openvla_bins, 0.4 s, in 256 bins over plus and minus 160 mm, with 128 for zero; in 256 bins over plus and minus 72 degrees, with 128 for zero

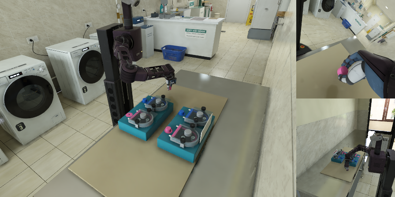R 152 -81 1251, 5 84 55, 33 -53 78, 21, tips 13 22 104, 20 55 105, 6 56 105, -8 33 50, -18 33 45. Base. Camera 691, -5 -84 -55

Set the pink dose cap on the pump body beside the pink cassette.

77 135 63 129 145 138 20 128 131 127 128 128 128 127 126 127 128 129 127 128 128 127 128 128 128
